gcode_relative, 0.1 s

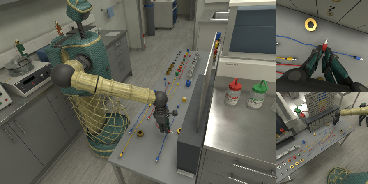R 782 -497 74, 10 -1 -100, -15 -99 -1, 12. Camera 915 -1163 875, -30 74 -60, 95 28 -12

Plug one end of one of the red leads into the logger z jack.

G91 G1 X0.9 Y-0.3 Z-0.8 A0.0 B0.0 C0.0 S0.0
